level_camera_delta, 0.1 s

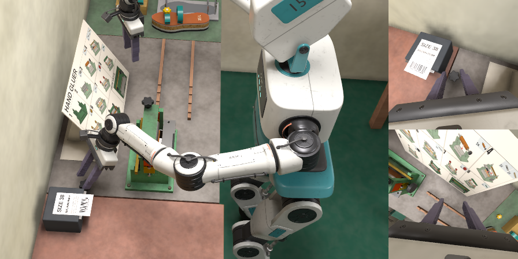R -145 1406 1423, 0 100 0, -44 0 90, 60. L -272 1557 985, -44 87 -22, -45 0 89, 43. Base. Camera 1616, 4 79 61, 100 -5 0

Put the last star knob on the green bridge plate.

L500506501500500500500 B500500500
